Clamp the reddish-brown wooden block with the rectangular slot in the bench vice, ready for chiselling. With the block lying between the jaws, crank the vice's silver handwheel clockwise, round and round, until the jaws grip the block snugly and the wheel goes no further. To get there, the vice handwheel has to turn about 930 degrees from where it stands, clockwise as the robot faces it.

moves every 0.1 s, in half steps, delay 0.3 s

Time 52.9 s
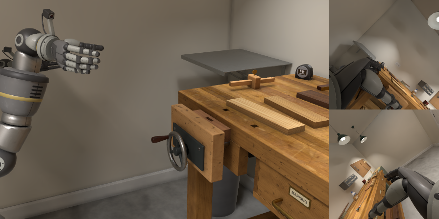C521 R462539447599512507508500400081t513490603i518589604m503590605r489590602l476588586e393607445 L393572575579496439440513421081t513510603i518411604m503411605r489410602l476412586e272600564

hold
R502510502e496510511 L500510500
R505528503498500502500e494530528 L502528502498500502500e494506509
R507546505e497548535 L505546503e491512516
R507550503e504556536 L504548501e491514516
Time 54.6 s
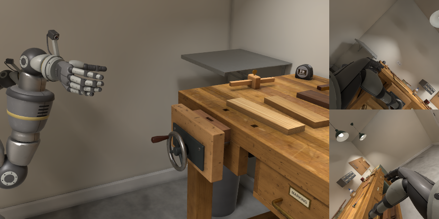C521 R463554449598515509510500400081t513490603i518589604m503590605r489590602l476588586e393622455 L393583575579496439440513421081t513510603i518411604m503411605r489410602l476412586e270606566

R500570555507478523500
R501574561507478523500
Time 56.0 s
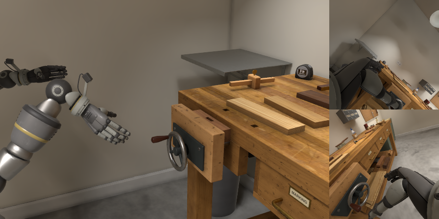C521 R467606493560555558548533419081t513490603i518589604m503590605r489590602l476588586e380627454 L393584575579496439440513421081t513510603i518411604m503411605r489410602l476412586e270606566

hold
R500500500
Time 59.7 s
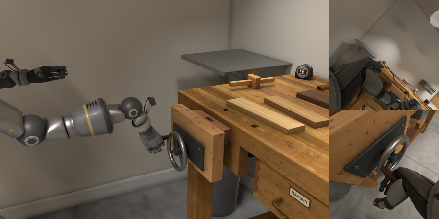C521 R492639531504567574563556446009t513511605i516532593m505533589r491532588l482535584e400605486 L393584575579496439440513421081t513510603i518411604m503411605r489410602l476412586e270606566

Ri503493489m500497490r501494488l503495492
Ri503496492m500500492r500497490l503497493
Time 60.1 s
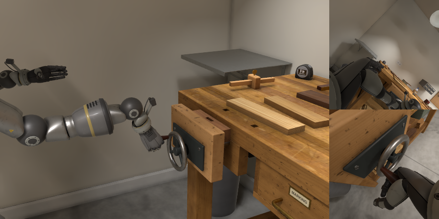C521 R493639531504567574562556446000t513511605i517520579m504523573r493521573l485523572e400605486 L393584575579496439440513421081t513510603i518411604m503411605r489410602l476412586e270606566

R508478488m500502495r500502495l502501495
R514470479m500502495r499502495l502501495e507492503
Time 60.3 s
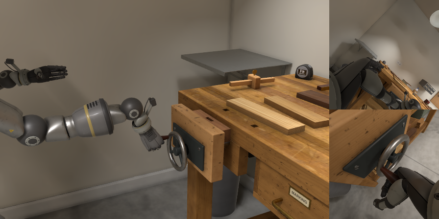C521 R493639531504567574563557446000t513511605i519519576m504524569r493520567l485522568e400605486 L393584575579496439440513421081t513510603i518411604m503411605r489410602l476412586e270606566

R519466465m500503495r499502495l502501495e511490502
R525472454m500503495r499502495l501501495e516490497
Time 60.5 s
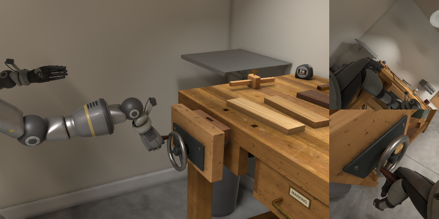C521 R493638530504567574563557446000t513511605i519520576m504525565r494521564l485522565e401605486 L393584575579496439440513421081t513510603i518411604m503411605r489410602l476412586e270606566

R530486440r499503495l501501495e520492490
R532502432i501498498m501503496r499503496l501501495e521496485
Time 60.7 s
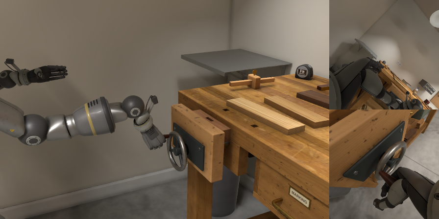C521 R495635527504566575563556446000t513511605i519520576m504525564r493522561l485523562e402604486 L393583575579496439440513421081t513510603i518411604m503411605r489410602l476412586e270606566

R532522430i501499497m501503495r500503496l501502495e521498483
R529538436m501502494r500504496l501502496e521498481
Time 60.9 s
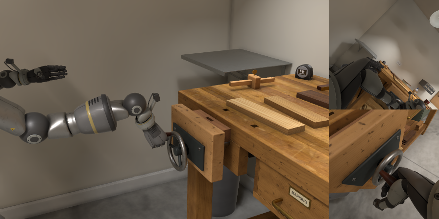C521 R498632522505567574563556446000t513511605i519518575m504527562r493524557l485523559e404603486 L393583575579496439440513421081t513510603i518411604m503411605r489410602l476412586e270606566

R525562446l501502496e518502480
R519576457t499502500r499504497l500502496e514504481
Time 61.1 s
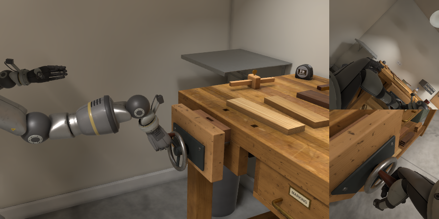C521 R501633515505567574563555446000t513510604i520518573m505528562r492525555l484524556e406602484 L393584575579496439440513421081t513510603i518411604m503411605r489410602l476412586e270606566

R509580476t499501500m500501498r499504497l500502496e510506481
R501578494l500502496e507506484
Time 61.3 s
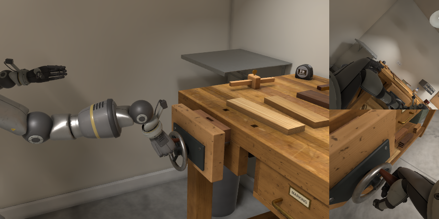C521 R504638509505567574563555445001t513510604i520518572m505529557r493528552l484525554e408602482 L393584575579496439440513421081t513510603i518411604m503411605r489410602l476412586e270606566

R492580512l500503496
R486578530
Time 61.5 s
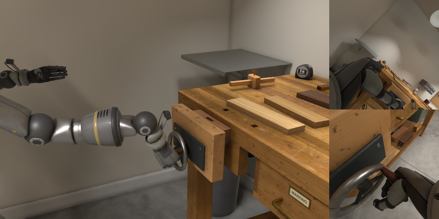C521 R506646506505567574563555445001t513510604i520518572m505530556r492530550l484527551e409602480 L393584575579496439440513421081t513510603i518411604m503411605r489410602l476412586e270606566

R477566546l499503497
R471550557e492504502
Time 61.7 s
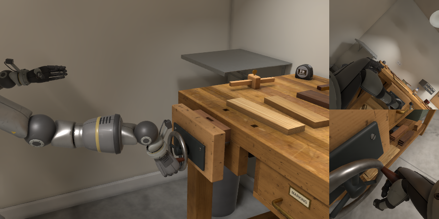C521 R506653506505567574563555446001t513510604i520518572m505530556r492532549l483528549e410603479 L393584575579496439440513421081t513510603i518411604m503411605r489410602l476412586e270606566

R467536566e489506504
R466520569e484506514
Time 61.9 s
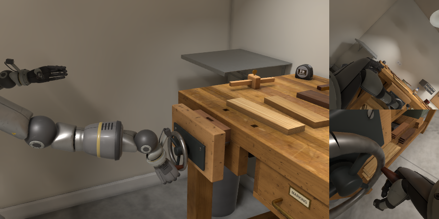C521 R504660510505567574563556446001t512510604i520518572m505530556r492532549l483530547e410603479 L393584575579496439440513421081t513510603i518411604m503411605r489410602l476412586e270606566

R466500571e480506521
R466482569i501499499m501501498e476504523
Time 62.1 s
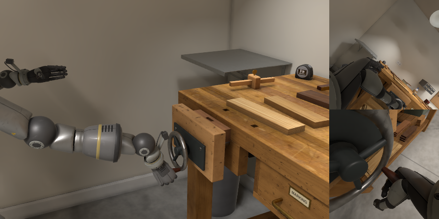C521 R502663516504567574563556446001t512511604i520518572m505530556r492532549l482531546e409603479 L393584575579496439440513421081t513510603i518411604m503411605r489410602l476412586e270606566

R470464562i502499497r500499500e476502523
R475448554i503499496m501502497e478500521
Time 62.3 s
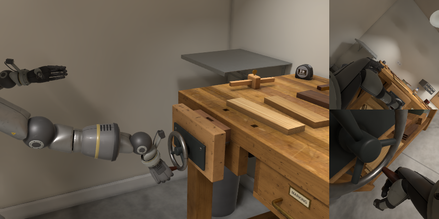C521 R499664521504567574563556446001t512511604i520518572m505530556r492532549l482531546e408604479 L393584575579496439440513421081t513510603i518411604m503411605r489410602l476412586e270606566

R482436539i502499495m500502497r499499500e481500518
R489428525m500503496r499500500e485498517
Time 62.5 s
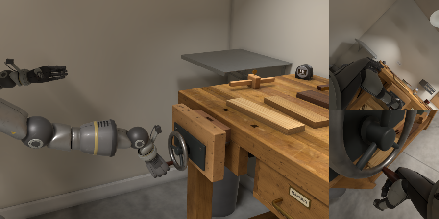C521 R496660529504566575563556446001t512511604i521517571m506530555r492532549l482531546e405604483 L393584575579496439440513421081t513510603i518411604m503411605r489410602l476412586e270606566

R497426505
R504426489i500499499r500501500
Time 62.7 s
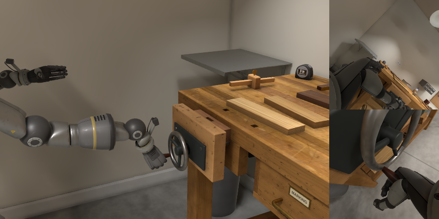C521 R494654534504566575563557447001t512511604i522517569m506531555r492531549l482531546e403605485 L393584575579496439440513421081t513510603i518411604m503411605r489410602l476412586e270606566

R513432473
R518440461e510490500
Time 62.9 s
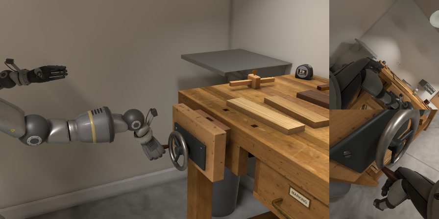C521 R493646535504566575563557446001t512511604i522517568m506531554r491531549l482531546e402604486 L393584575579496439440513421081t513510603i518411604m503411605r489410602l476412586e270606566

R524456448e514490497
R528472439e517490494
